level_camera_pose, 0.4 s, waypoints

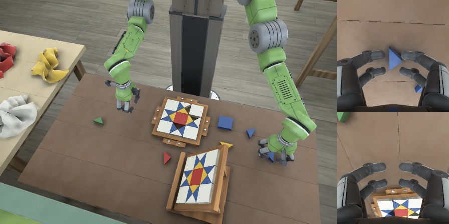R -208 851 587, 0 100 0, 36 0 93, 22, tips 19 -19 131, 18 19 130, -18 19 131, -18 -19 131. L 377 899 357, 0 100 1, -96 0 26, 28, tips 18 22 131, 18 -22 131, -18 -22 130, -18 22 131. Base. Camera 914, -4 84 54, 100 4 0
R448713397500600500536500593022t500500500i500500500m500500500r500500500 L594725339500600501404500526028t500500500i500500500m500500500r500500500 B500500500

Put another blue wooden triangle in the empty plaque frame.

R448713397500600500536500593023r500499500 L594726339500600500404500526016t500495500i500508500m500508500r500492500
